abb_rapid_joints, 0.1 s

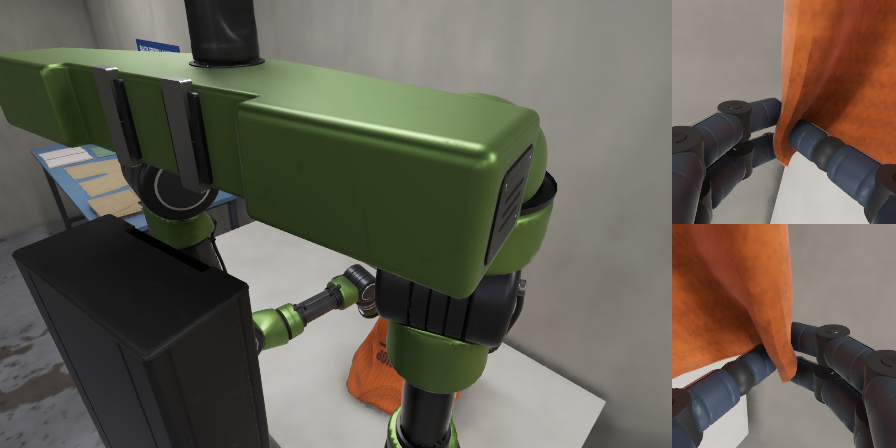R joints -13 0 93 -6 -68 15, 624 -135 226, 91 -1 -42, 42 0 91, 2, tips 0 -11 144, 12 8 146, -12 7 147. L joints -17 2 91 -7 -68 18, 628 102 225, 91 -1 -42, -42 0 -91, 2, tips 0 11 144, 12 -9 147, -12 -7 147. Torso joints 842. Base. Camera -235 -316 1017, 71 51 -50, 58 -82 -1
T_ROB_R: MoveAbsJ [-13.4,-0.3,92.6,-6.5,-67.8,14.9], vmax, fine, tool0;
T_ROB_R: g_MoveTo 1.8;
T_ROB_R: Set_thumb [0.0,-11.4,143.6];
T_ROB_R: Set_index [11.5,8.1,146.2];
T_ROB_R: Set_middle [-11.5,6.9,147.4];
T_ROB_L: MoveAbsJ [-17.2,1.6,90.5,-7.2,-68.1,17.8], vmax, fine, tool0;
T_ROB_L: g_MoveTo 1.6;
T_ROB_L: Set_thumb [0.0,10.8,143.5];
T_ROB_L: Set_index [11.5,-8.6,146.6];
T_ROB_L: Set_middle [-11.5,-7.1,147.0];
Set_torso [841.8];
Set_base [0.0,0.0,0.0];

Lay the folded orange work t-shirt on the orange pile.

T_ROB_R: MoveAbsJ [-13.3,-0.3,93.3,-6.4,-68.5,14.8], vmax, fine, tool0;
T_ROB_R: g_MoveTo 0.0;
T_ROB_R: Set_thumb [0.0,13.2,130.7];
T_ROB_R: Set_index [11.5,-11.9,136.1];
T_ROB_R: Set_middle [-11.5,-16.1,134.8];
T_ROB_L: MoveAbsJ [-17.2,1.6,91.3,-7.1,-68.9,17.7], vmax, fine, tool0;
T_ROB_L: g_MoveTo 0.0;
T_ROB_L: Set_thumb [0.0,-12.8,130.8];
T_ROB_L: Set_index [11.5,13.0,135.4];
T_ROB_L: Set_middle [-11.5,14.3,135.6];
Set_torso [837.7];
Set_base [0.0,0.1,0.0];
